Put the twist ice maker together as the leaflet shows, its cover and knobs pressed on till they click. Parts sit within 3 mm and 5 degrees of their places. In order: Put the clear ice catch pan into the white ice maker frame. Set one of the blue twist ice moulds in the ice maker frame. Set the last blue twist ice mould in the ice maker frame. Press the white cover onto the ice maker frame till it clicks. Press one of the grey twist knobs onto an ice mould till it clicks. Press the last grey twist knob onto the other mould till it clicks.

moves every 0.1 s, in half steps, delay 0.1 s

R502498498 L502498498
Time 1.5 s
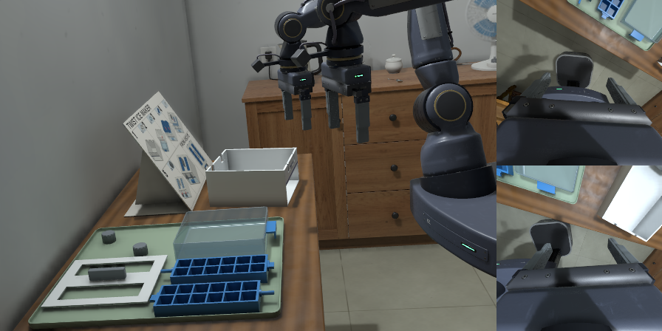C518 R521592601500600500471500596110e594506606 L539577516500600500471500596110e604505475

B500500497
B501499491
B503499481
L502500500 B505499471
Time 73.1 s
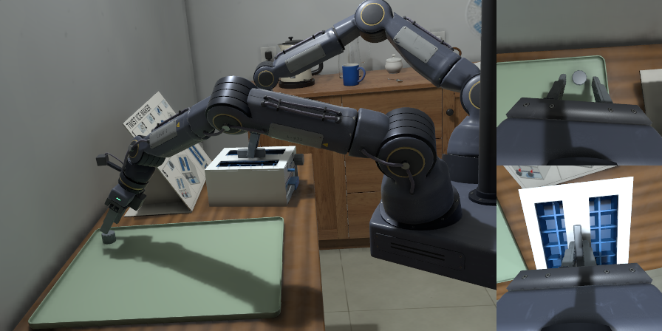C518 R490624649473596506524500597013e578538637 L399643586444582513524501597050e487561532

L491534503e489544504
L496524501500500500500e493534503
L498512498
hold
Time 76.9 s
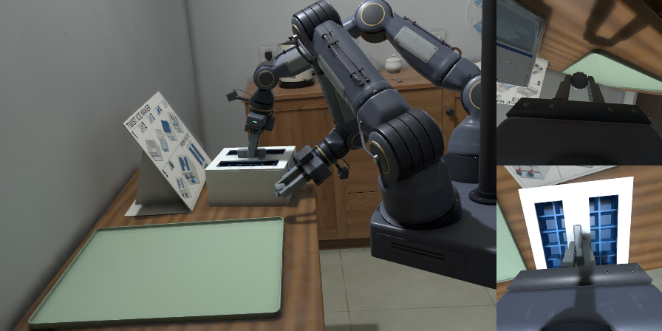C518 R490624649473596506523500597013e578539637 L508634600417554488522511403031e534532576

L565494563437532500500
L555492574435530500500
L546492578436530498500
L534494580436528498500
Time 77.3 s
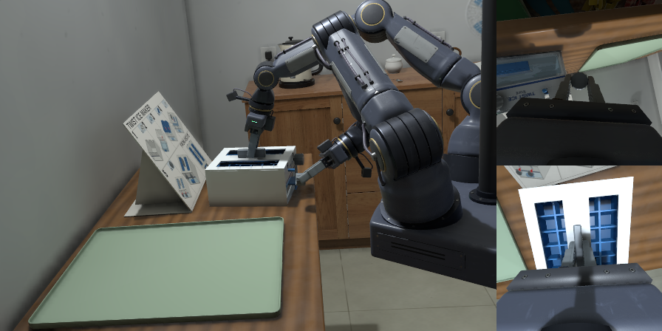C518 R490624649473596506523500597013e578538637 L521633615413547483499464407031e546540587

L517494572441524499500
L502496549456518497500
L490496525472512497500
L491496509488508500500
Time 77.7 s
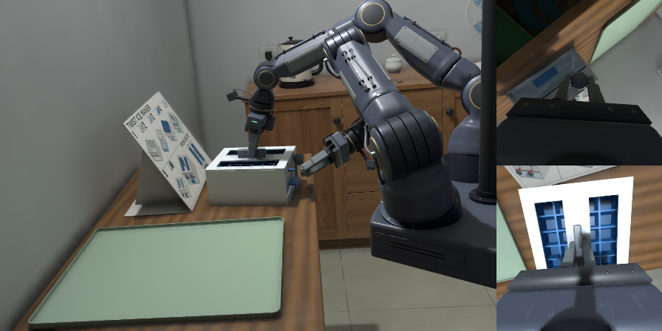C518 R490624649473596506523500597013e578538637 L525632628411541479485432428031e552549594

L496498501
L500498498500500500500
Le492506501
L500500498
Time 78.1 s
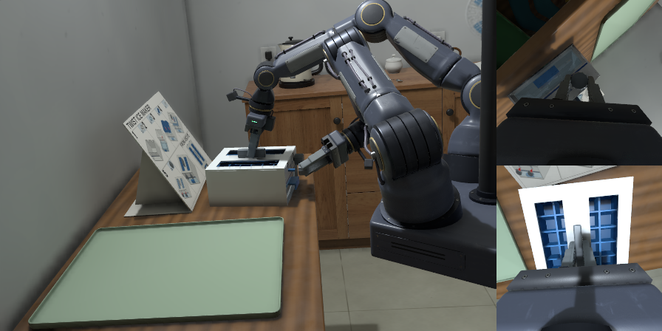C518 R490624649473596506523500597013e578538637 L524632629411540479484429431031e552550594

hold
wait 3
L499500496
hold
hold
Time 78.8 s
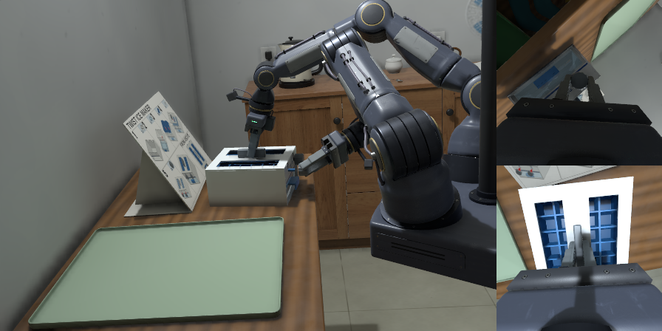C518 R490624649473596506523500597013e578539637 L523632629411540479484429431031e551550594

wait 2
L494498501
R502500498 L488496502
R502502498 L481496503
R502504498 L479496503
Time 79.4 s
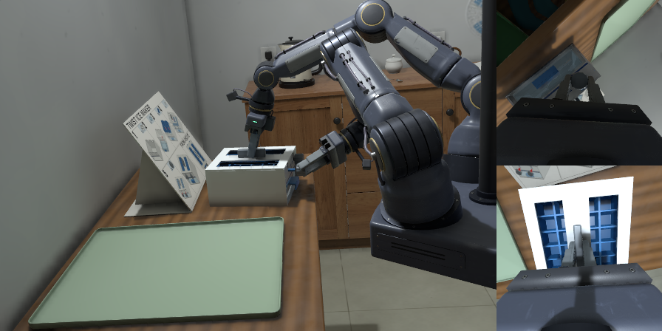C518 R490624649473596506523500597013e578539637 L522632629411540479484429431031e551550594

L479498503
R505506497 L481498503
R507510497 L481498503
R513514496499498496500 L483498503500502502500
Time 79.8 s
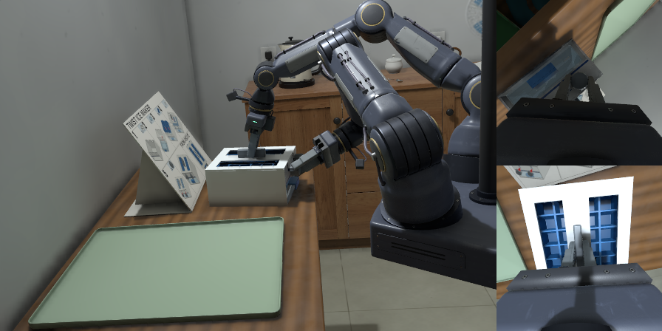C518 R490624649473596506523500597013e578539637 L517632630411540479484429431031e549550594

R517518495499496496500 L479498503
R521520493 L473496504501502504500
R524524492499494496500 L469496505
R526524490 L467496505
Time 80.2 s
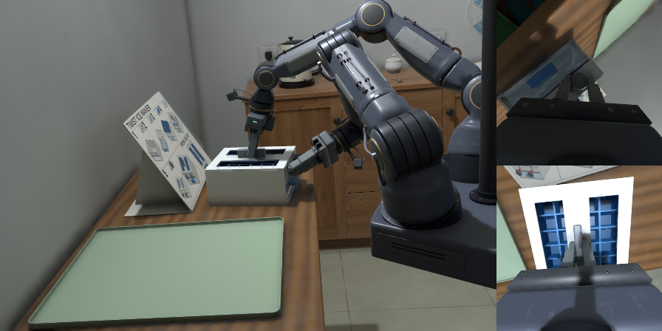C518 R490624649473596506523500597013e578539637 L517632630411541479483429432031e548551594

hold
hold
R524524490 L475496502
R520522491497496491500 L482496501
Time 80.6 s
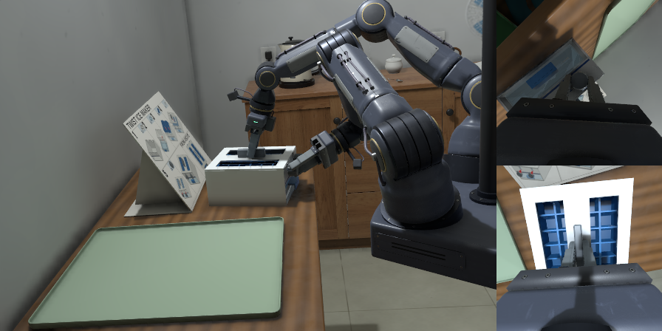C518 R490624650471596507523500597013e578538637 L516632631411541479483429432031e548551594

R515516492497498491500 L490496500502500502500
R511512494 L496496497
R507508495497500491500 L503496496
R505504495 L507496495
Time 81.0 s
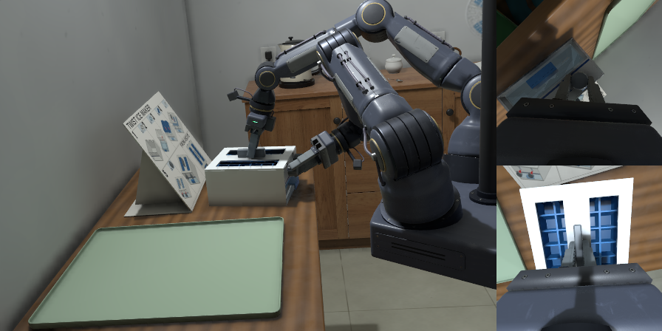C518 R490624650471596507523500597013e578538637 L516632630411541480483429432031e548550594

R505502495 L509498495
R505498495 L507498495500498500500
L507498495
R503498496
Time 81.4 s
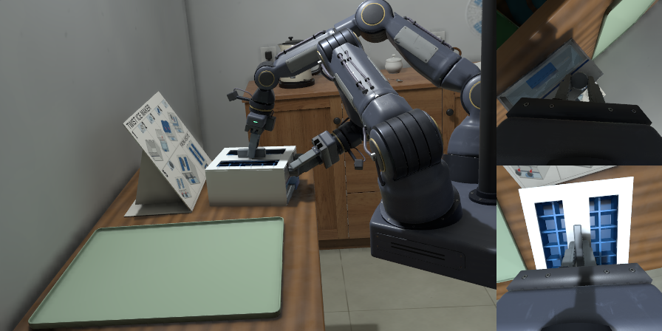C518 R490624649473596506523500597013e578538637 L517632630411540480483429432031e549550594

L505498497
hold
R501498496499500496521 L505498497500500500519
hold
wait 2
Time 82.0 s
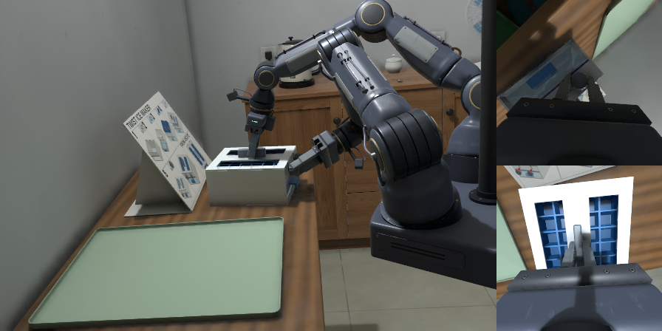C518 R490624649473596506523500597013e578538637 L517632630411541480483429432031e549550593

hold
hold
R502498498 L504500499
R502486498 L518496499
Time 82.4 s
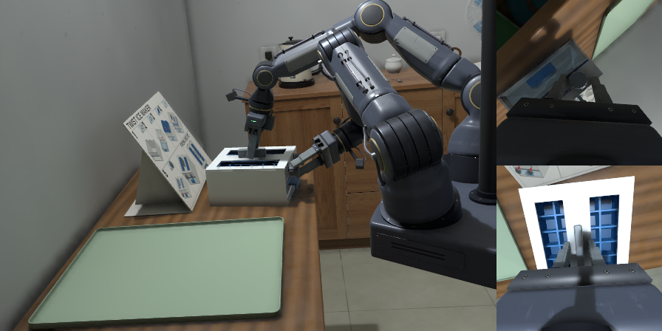C518 R490624649474596506523500597034e578539637 L518632630411540480483429432050e549550593

R504472499 L534490493
R508454501 L539478474
R512440504e519482505 L532466454e499464482
R515430508 L520466451
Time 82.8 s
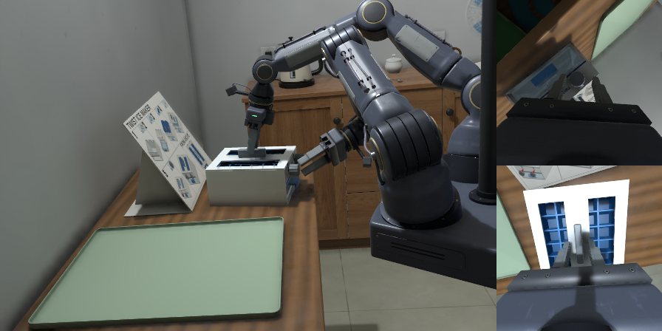C518 R491619650475597506523500597034e579537637 L524630628411540480483429432050e552548593

R516432515 L509474457
R512446512 L502484474
R509462508
R506480503
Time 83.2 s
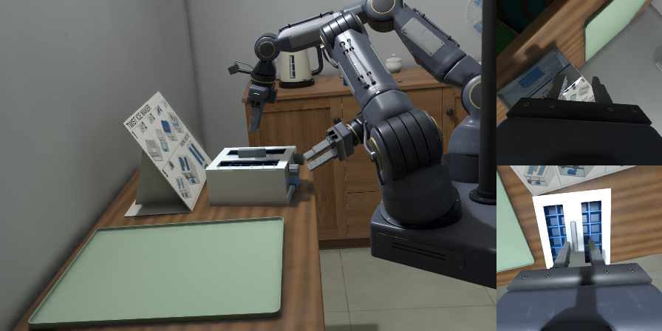C518 R494605652475597506523500597034e584532637 L526624620411540480483429431050e551541589

hold
hold
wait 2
R499498496
R499500494
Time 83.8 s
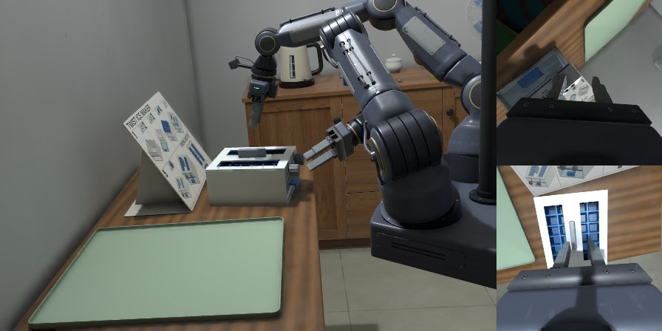C518 R494603653475597506523500597034e585531637 L526624620411540480483429432050e551541589

R499500496 L501498496
hold
hold
hold
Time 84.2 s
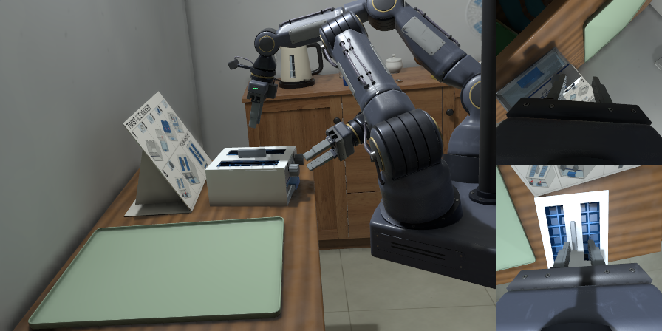C518 R494603652475597506523500597034e585531637 L526624619411540480483429432050e550541589

hold
hold
hold
hold
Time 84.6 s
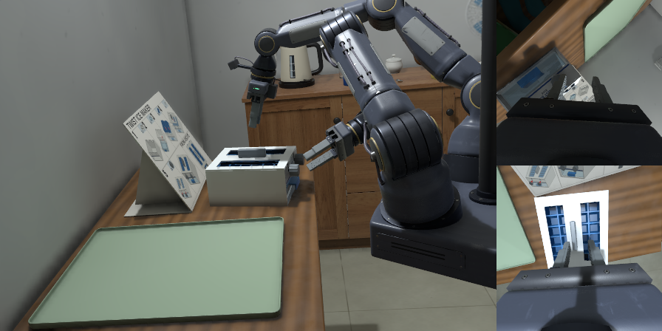C518 R494603652475597506523500597034e585531637 L526624619411540480483429432050e550541589

hold
hold
hold
hold
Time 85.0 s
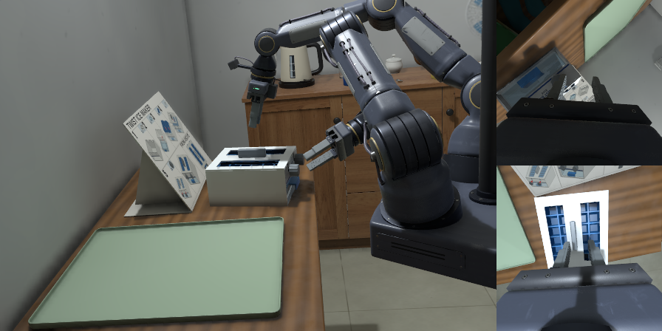C518 R494603652475597506523500597034e585531637 L526624619411540480483429432050e550541589

done
